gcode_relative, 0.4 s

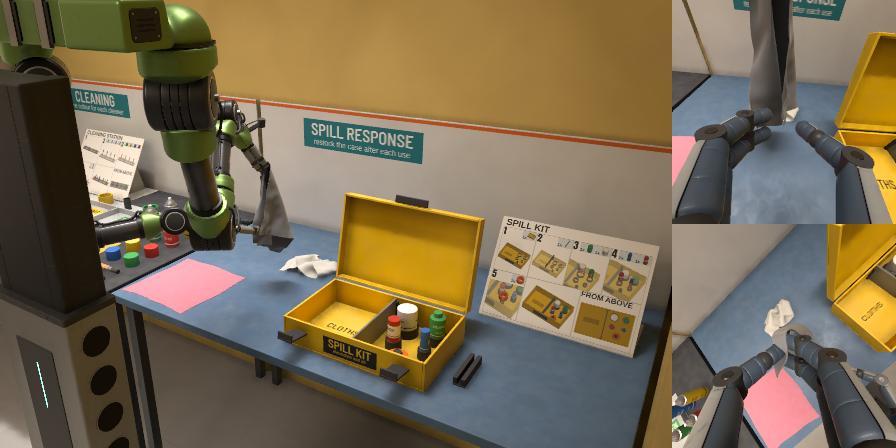R 599 36 1243, 49 -20 -85, -60 -78 -16, 0, tips 0 -7 146, 12 3 147, -12 1 147. L 493 4 1088, 94 -1 -34, -1 -100 0, 25, tips 0 22 145, 12 -21 146, -12 -21 147. Base. Camera -700 -1067 1736, 78 50 -38, 54 -84 -1

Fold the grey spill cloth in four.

T1 G91 G1 X-0.2 Y-0.3 Z0.1
T2 G91 G1 X3.0 Y-2.4 Z-1.0 A-0.2 B0.1 C0.1 S25.8
